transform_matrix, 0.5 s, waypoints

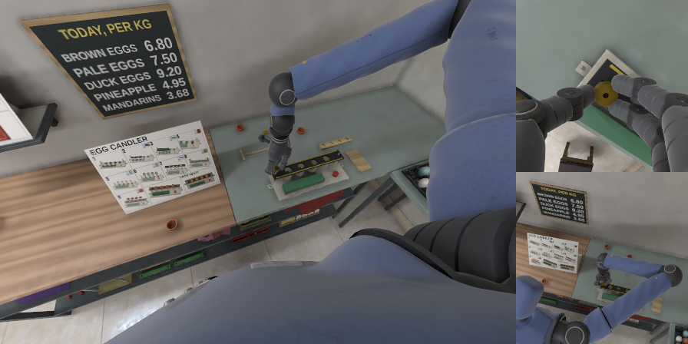R 559 -212 117, 0 -1 -100, 64 -77 0, 15, tips 0 -18 176, 15 20 178, -15 19 177. Base. Head -14 56. Camera 125 -23 790, 54 -13 -83, -25 -97 0
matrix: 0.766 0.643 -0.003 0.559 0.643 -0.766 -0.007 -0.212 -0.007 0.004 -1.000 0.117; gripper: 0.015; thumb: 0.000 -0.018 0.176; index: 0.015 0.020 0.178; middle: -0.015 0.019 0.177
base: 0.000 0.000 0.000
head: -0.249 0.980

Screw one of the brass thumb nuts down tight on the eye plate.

matrix: 0.767 0.642 -0.006 0.558 0.642 -0.767 -0.004 -0.211 -0.007 -0.001 -1.000 0.113; gripper: 0.000; thumb: 0.000 -0.009 0.172; index: 0.015 0.010 0.175; middle: -0.015 0.011 0.175
